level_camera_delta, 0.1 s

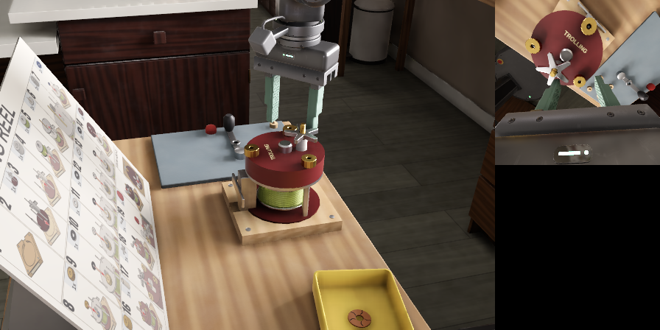R 70 377 737, -1 100 0, -85 -1 52, 56. Camera 515, 0 53 85, 100 -1 0

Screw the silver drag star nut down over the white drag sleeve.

R510500481500492499501
